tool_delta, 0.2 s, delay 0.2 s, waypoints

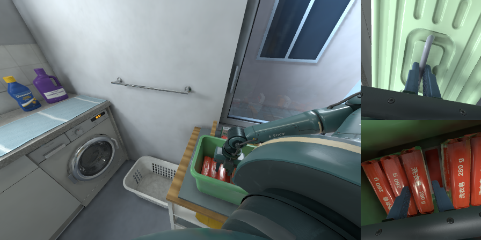R 194 506 312, -2 100 1, 94 3 -33, 42. L -602 309 -103, -20 97 14, 79 24 -56, 9. Base. Camera 608, 0 58 81, 100 0 0

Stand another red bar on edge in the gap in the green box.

R501499447500500500500 L500500499501500501491 B500500500
